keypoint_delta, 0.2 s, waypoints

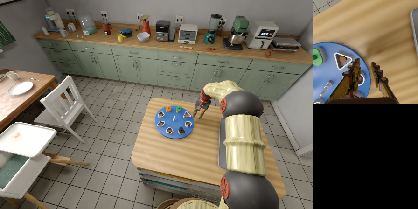R 322 816 601, -1 100 1, 82 1 -57, 30. Base. Camera 915, 0 75 66, 100 0 0

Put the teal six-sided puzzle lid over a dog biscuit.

R542501462503499501501499498 B500500500
